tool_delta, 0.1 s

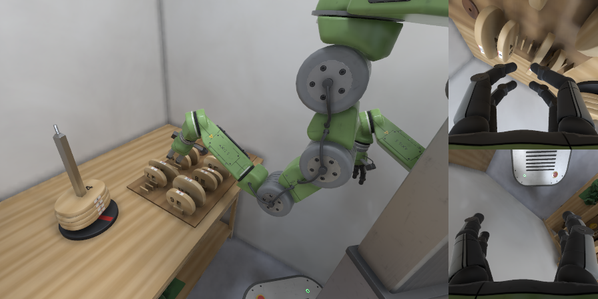R 510 506 641, 0 100 0, -98 0 -19, 126, tips 18 -74 147, 18 74 147, -18 74 147, -18 -74 147. L -156 471 704, -39 77 50, -28 42 -86, 21, tips 18 19 147, 18 -18 146, -18 -19 147, -18 19 147. Base. Camera 637, 4 53 85, 100 -8 0

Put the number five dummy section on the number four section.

R500500500500500500500 L543456503492509512499i500501500m500500500r500500500
